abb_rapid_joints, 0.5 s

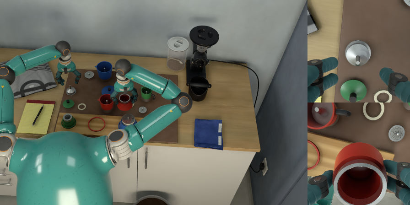R joints 103 89 -41 126 -64 108 -32, 374 -258 167, 1 -1 -100, 19 -98 1, 57, tips 0 -37 145, 12 37 146, -12 37 147. L joints 131 40 -90 72 -70 87 -32, 573 27 93, -1 0 -100, -1 -100 0, 53, tips 0 36 145, 12 -35 147, -12 -34 146. Torso joints 381. Base. Camera -746 -262 1551, 62 -8 -78, -7 -100 4
T_ROB_R: MoveAbsJ [102.7,89.0,-40.7,126.4,-63.7,107.7,-32.1], vmax, fine, tool0;
T_ROB_R: g_MoveTo 56.8;
T_ROB_R: Set_thumb [0.0,-37.3,145.3];
T_ROB_R: Set_index [11.5,36.5,146.5];
T_ROB_R: Set_middle [-11.5,36.8,146.5];
T_ROB_L: MoveAbsJ [131.0,39.8,-90.0,71.8,-69.6,87.3,-32.5], vmax, fine, tool0;
T_ROB_L: g_MoveTo 53.2;
T_ROB_L: Set_thumb [0.0,35.8,145.5];
T_ROB_L: Set_index [11.5,-34.5,147.0];
T_ROB_L: Set_middle [-11.5,-34.5,146.4];
Set_torso [381.3];
Set_base [0.0,0.0,0.0];

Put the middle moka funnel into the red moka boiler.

T_ROB_R: MoveAbsJ [105.5,76.1,-49.5,132.7,-70.0,101.4,-20.5], vmax, fine, tool0;
T_ROB_R: g_MoveTo 42.0;
T_ROB_R: Set_thumb [0.0,-20.1,142.2];
T_ROB_R: Set_index [11.5,22.5,144.4];
T_ROB_R: Set_middle [-11.5,23.0,144.5];
T_ROB_L: MoveAbsJ [131.1,39.9,-90.0,72.0,-69.7,87.2,-32.2], vmax, fine, tool0;
T_ROB_L: g_MoveTo 53.6;
T_ROB_L: Set_thumb [0.0,36.0,145.8];
T_ROB_L: Set_index [11.5,-34.9,147.0];
T_ROB_L: Set_middle [-11.5,-34.4,146.7];
Set_base [0.0,-0.1,0.0];
